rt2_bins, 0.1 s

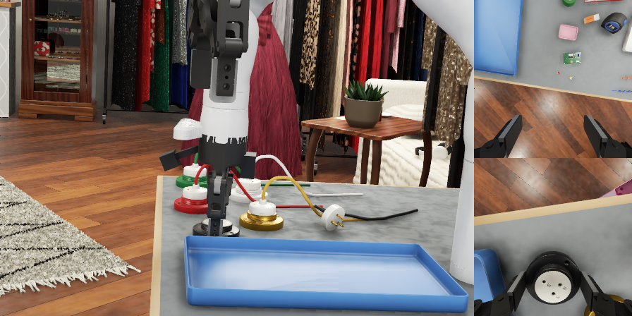R 413 -531 21, 1 1 -100, -29 -96 -1, 74. L 537 -82 299, 0 0 -100, 0 100 0, 85. Camera 695 615 380, -25 -94 -21, -97 25 7

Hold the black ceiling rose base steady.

0 128 128 127 127 129 130 64 128 128 128 128 128 128 0
